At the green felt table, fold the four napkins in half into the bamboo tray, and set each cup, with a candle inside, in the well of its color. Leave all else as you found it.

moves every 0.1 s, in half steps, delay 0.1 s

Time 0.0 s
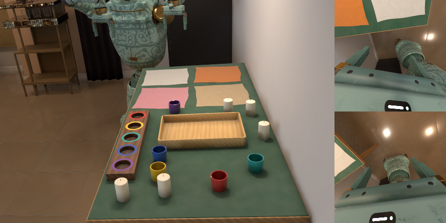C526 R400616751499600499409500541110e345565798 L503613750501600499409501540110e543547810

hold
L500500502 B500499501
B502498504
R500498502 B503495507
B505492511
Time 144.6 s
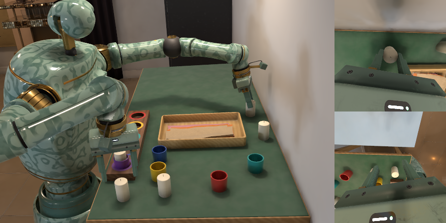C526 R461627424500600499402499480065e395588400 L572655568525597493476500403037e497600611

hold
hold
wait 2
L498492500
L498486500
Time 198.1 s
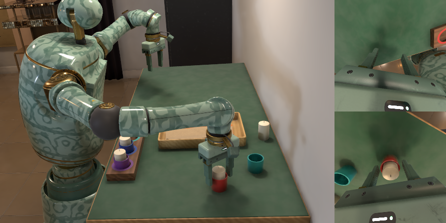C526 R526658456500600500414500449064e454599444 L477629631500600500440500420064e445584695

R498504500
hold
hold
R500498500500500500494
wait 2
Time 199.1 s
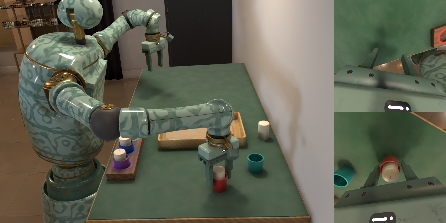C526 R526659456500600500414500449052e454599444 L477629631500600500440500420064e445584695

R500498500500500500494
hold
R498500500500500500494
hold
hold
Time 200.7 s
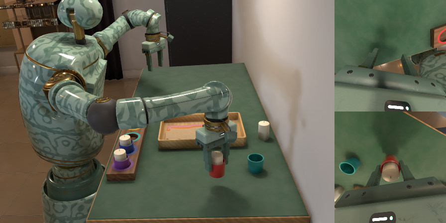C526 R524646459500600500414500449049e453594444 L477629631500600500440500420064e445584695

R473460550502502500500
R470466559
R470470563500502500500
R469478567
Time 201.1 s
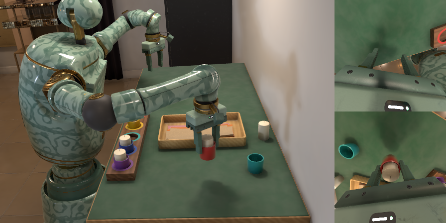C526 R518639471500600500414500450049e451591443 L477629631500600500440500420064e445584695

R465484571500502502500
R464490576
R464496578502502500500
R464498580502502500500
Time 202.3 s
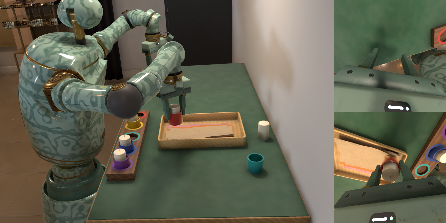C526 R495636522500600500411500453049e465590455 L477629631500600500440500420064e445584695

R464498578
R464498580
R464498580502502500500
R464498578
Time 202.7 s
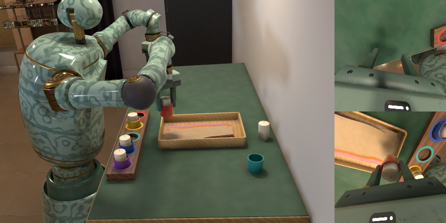C526 R487636540500600499411500454049e473590467 L477629631500600500440500420064e445584695

R462500576
R459502572500502502500
R456506564
R453508557
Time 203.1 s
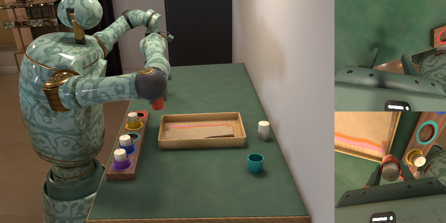C526 R479637556500600499410499456049e481590482 L477629631500600500440500420064e445584695

R448512551
R446516546
R447518540
R452520531
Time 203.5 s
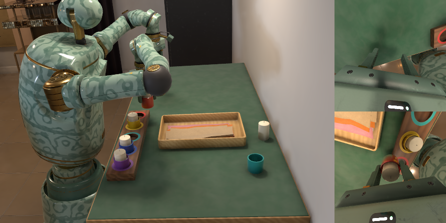C526 R468640567500600500410500456049e484593496 L477629631500600500440500420064e445584695

R459522524
R468524516
R475526509
R482524504
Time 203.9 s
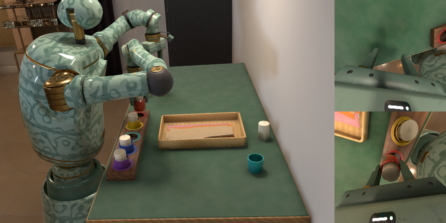C526 R459646572500600500410500456049e485597504 L477629631500600500440500420064e445584695

R486520502
R490512501
R496506501
R498504498
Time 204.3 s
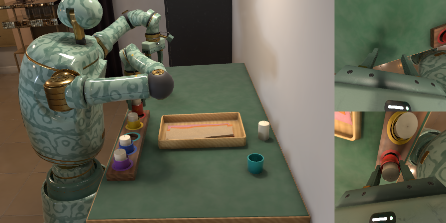C526 R457650573500600500410500456049e485600506 L477629631500600500440500420064e445584695

hold
hold
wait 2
R498502500
R496504499
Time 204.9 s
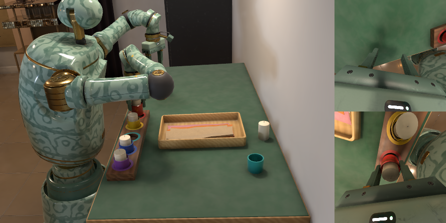C526 R457650573500600500410500456049e485601506 L477629631500600500440500420064e445584695

R496506499
R498506498
R500506500
R500506500
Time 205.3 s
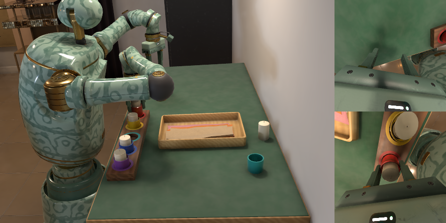C526 R456652572500600500410500456049e485602506 L477629631500600500440500420064e445584695

R498506500
R498506500
hold
hold
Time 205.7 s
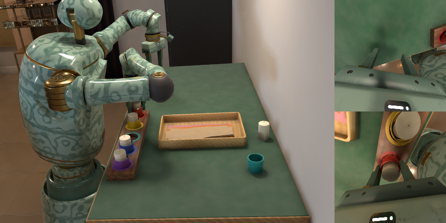C526 R456654572500600500410500456049e485603506 L477629631500600500440500420064e445584695

hold
R500500500
R500502500
R498504498
R498506498
R498508500
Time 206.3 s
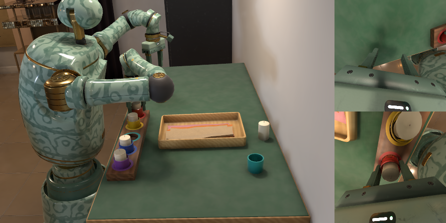C526 R456655572500600500410500456049e485603506 L477629631500600500440500420064e445584695

R500506500
R500504500
hold
R498500500
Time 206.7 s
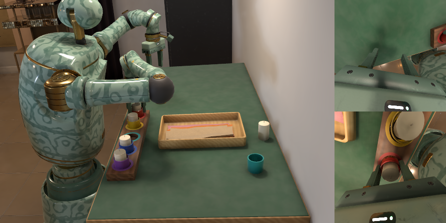C526 R456656572500600500410500456049e485604506 L477629631500600500440500420064e445584695

R498500500
hold
hold
R500500500500500500515
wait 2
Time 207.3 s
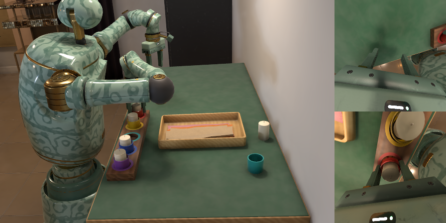C526 R456656572500600500410500456057e485604506 L477629631500600500440500420064e445584695

hold
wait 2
R498492500
R498482500
R498474498
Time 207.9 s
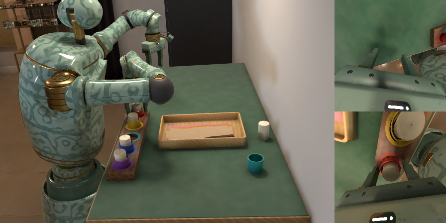C526 R456656572500600500410500456064e485604506 L477629631500600500440500420064e445584695

R500468498
R502460498
R504454497e500476498
R513454494498498498500e499472494
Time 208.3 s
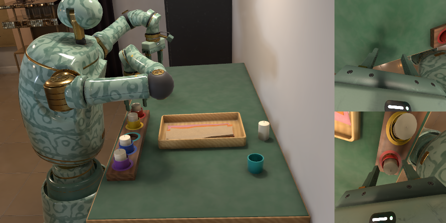C526 R457649572500600500410500456064e485599506 L477629631500600500440500420064e445584695

R523458489498496498500
R536462483498496498500
R547466477495494497500
R557470472494492497500
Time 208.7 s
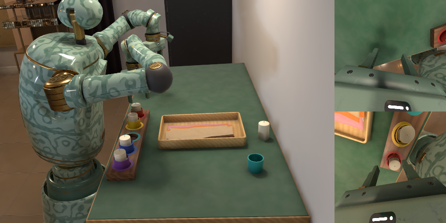C526 R462640570501600499411500454064e485593502 L477629631500600500440500420064e445584695

R565476471494492497500
R570486468494490497500
R576492465493488495500
R580498465491488493500
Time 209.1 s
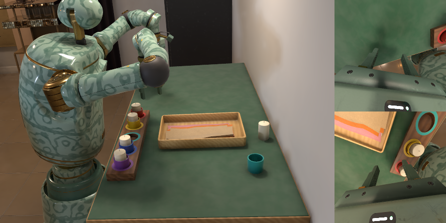C526 R476635563503600494415500448064e483585495 L477629631500600500440500420064e445584695

R582500465491488493500
R584502464491486493500
R584504464493486491500e494490489
R584504464493486491500e497496490
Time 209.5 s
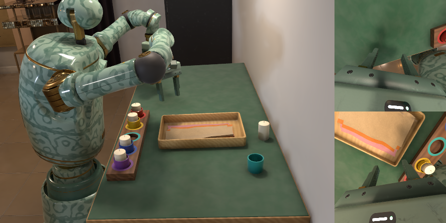C526 R492634557507599489419499441064e480580490 L477629631500600500440500420064e445584695

R584502464493486491500e497496494
R584502464493486491500
R584504464493488491500
R584504466493488491500
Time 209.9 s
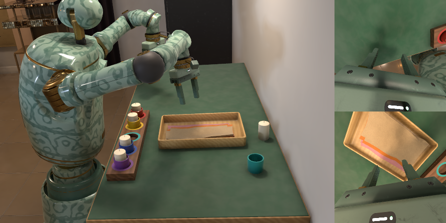C526 R513635547515598484427500432064e480579488 L477629631500600500440500420064e445584695

R586504466493486491500
R586504466493486491500
R584504466493486491500
R584504466492486489500
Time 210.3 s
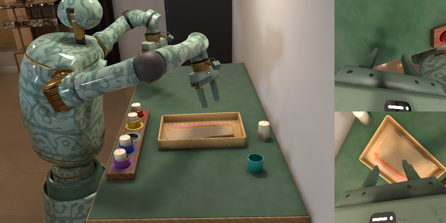C526 R532636539522595480434500425064e480579490 L477629631500600500440500420064e445584695

R584504468492486489500
R583504469495486491500
R579504469495488491500
R571508474495488491500
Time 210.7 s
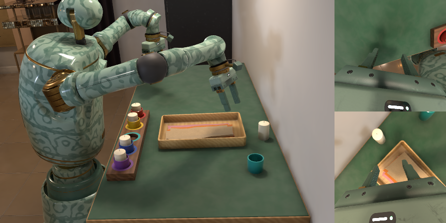C526 R551637532530593478442500418064e482582493 L477629631500600500440500420064e445584695

R562512479497490492500
R548516483497492494500
R539518487499494494500
R533520489499496496500
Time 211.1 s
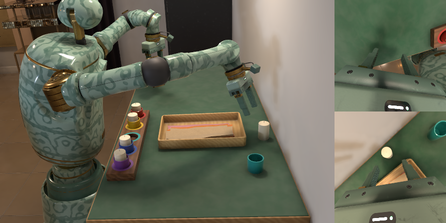C526 R565639526536591477448499414064e484587499 L477629631500600500440500420064e445584695

R531520490499496496500
R527518490
R523514491497498496500
R515508494
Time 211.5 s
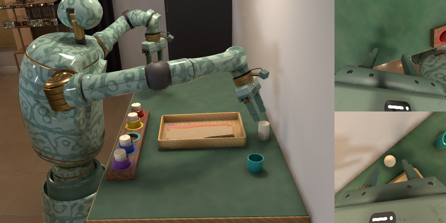C526 R572644523538590478450500413064e485593504 L477629631500600500440500420064e445584695

R508504497500498498500
R504502497
hold
hold
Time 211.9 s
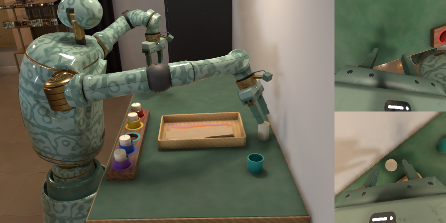C526 R574645522540589478452500412064e485595507 L477629631500600500440500420064e445584695

hold
R500500498
R504506497
R505514495
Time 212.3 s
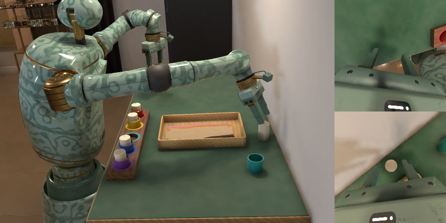C526 R575645522540589478452500412064e485595507 L477629631500600500440500420064e445584695

R507518493
R505520495
R502520498
R500518500
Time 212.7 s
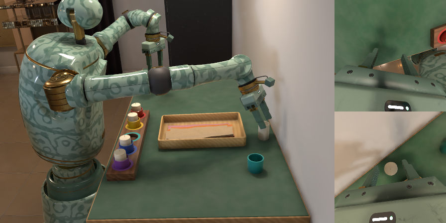C526 R576650521540589478452500412064e485598509 L477629631500600500440500420064e445584695

R500518500
R500514500
R498508500
R498504500
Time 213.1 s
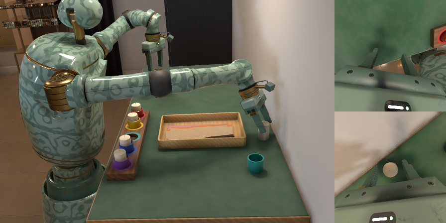C526 R576654521540589478452500412064e485601510 L477629631500600500440500420064e445584695

hold
hold
R498498500500500500494
hold
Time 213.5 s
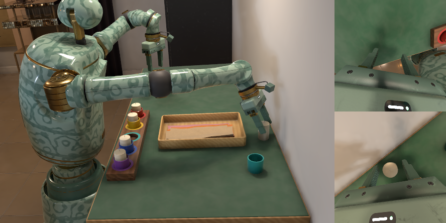C526 R576654521540589478452500412064e485601510 L477629631500600500440500420064e445584695

R500498500500500500494
hold
R498498500500500500494
hold
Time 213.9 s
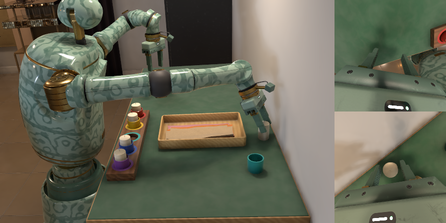C526 R576654521540589478452500412047e485601511 L477629631500600500440500420064e445584695

R498498500500500500494
hold
R500500500500500500494
hold
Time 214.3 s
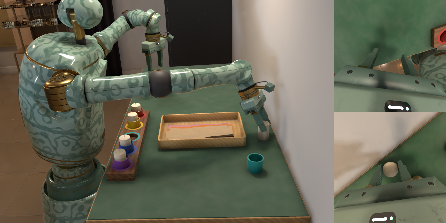C526 R576654521540589478452500412037e485601510 L477629631500600500440500420064e445584695

R498500500500500500494
hold
hold
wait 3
R498496498
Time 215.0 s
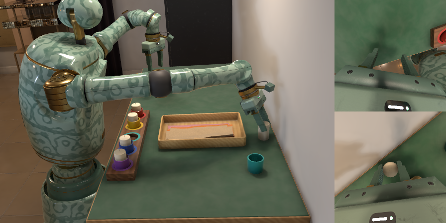C526 R576654521540589478452500412037e485601510 L477629631500600500440500420064e445584695

R498490498
R498480500
R496472499
R495466495
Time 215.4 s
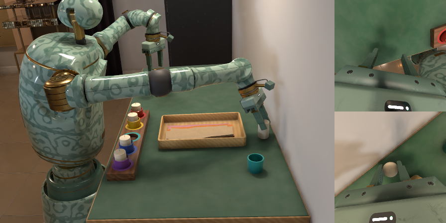C526 R576651521540589478452500412037e485600510 L477629631500600500440500420064e445584695

R492462489500502500500
R487460480500504500500
R484460468500506500500
R480464458500506500500
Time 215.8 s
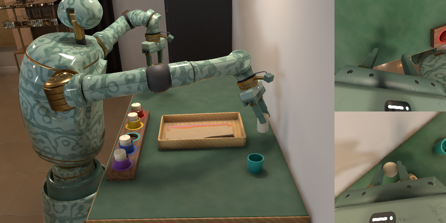C526 R574643518539589477450500413037e485594504 L477629631500600500440500420064e445584695

R479466450500508500500
R476474445500510500500e490486441
R476480441500510500500e488490441
R477488436500510502500
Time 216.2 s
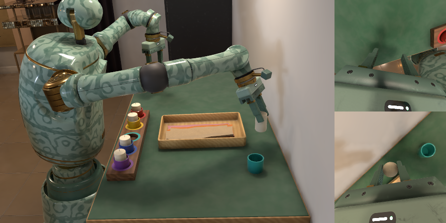C526 R569637506538589475444500417037e483589491 L477629631500600500440500420064e445584695

R475492435500510502500
R473498435500512500500
R475498435500512500500
R475500437500510500500
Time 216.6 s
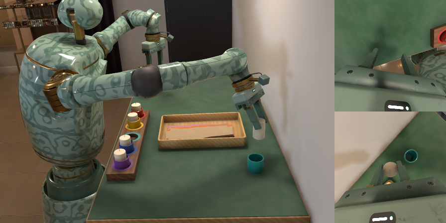C526 R564636492536589472438500422037e479587479 L477629631500600500440500420064e445584695

R476502439500510500500
R479504446500510500500
R484506456500508500500
R488508469
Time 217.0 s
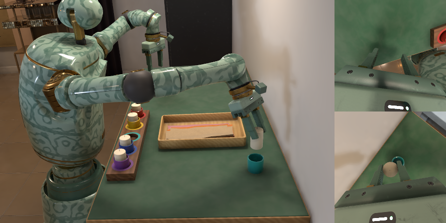C526 R560637479534589469432500427037e474586469 L477629631500600500440500420064e445584695

R489508479500502500500
R492506487500502500500
R497502492
hold
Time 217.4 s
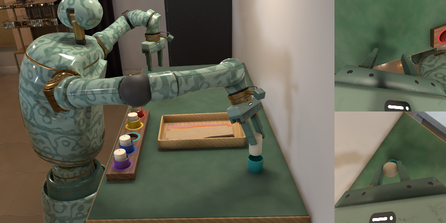C526 R558639475533589469431500428037e472587466 L477629631500600500440500420064e445584695

R498500500
hold
hold
R498500500
R498502500
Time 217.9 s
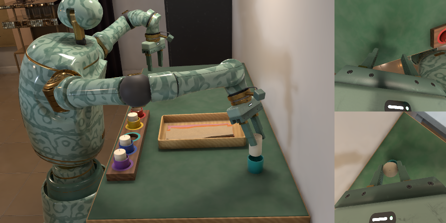C526 R558639475533589469431500428037e472587465 L477629631500600500440500420064e445584695

R498504500
R496508501
R496508501
R498508500
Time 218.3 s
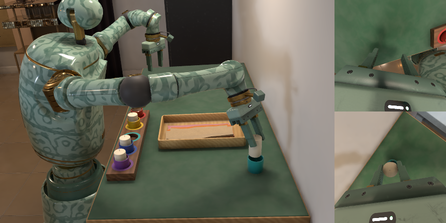C526 R558641475533589469431500428037e472588465 L477629631500600500440500420064e445584695

R500508500
R500508500
R498504500
R498504500
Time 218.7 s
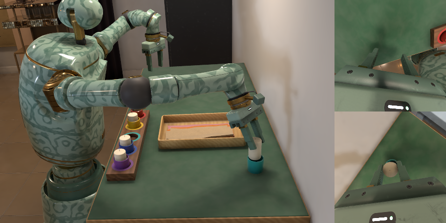C526 R558643475533589469431500428037e472589465 L477629631500600500440500420064e445584695

hold
hold
R500500498
R500496498
R500494498
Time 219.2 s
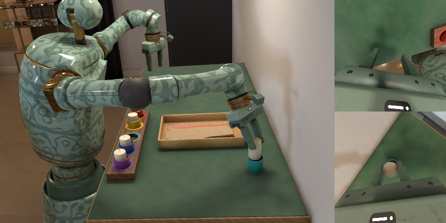C526 R557643475533589469431501428037e472589465 L477629631500600500440500420064e445584695

R500492498
R500494498
R500500498
R500504500
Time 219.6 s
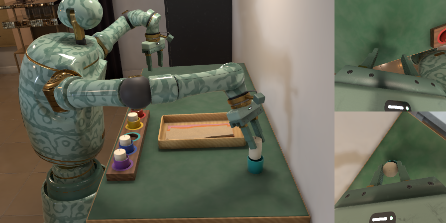C526 R558642474533589469431500428037e472588465 L477629631500600500440500420064e445584695

R500506500
R500508500
R498508500
R498504500
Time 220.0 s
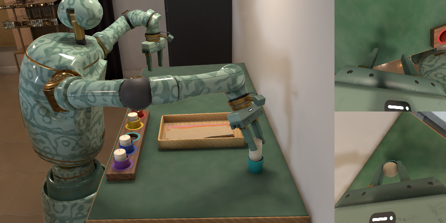C526 R558644474533589469431500428037e472589465 L477629631500600500440500420064e445584695

hold
hold
R498502500
R498508500
